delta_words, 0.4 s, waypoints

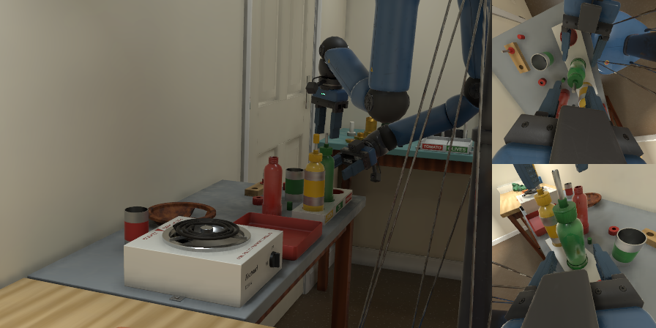R 264 415 1899, -74 35 -57, -61 0 79, 72. L 230 298 1872, -3 100 8, 61 8 -79, 49. Base. Camera 521, 0 21 98, 100 -2 0

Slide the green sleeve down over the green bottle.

R right 28 up 29 away 65 tipaway 5 cw 12 tipright 8 open 11 L left 35 up 50 near 52 tipaway 8 ccw 10 tipleft 4
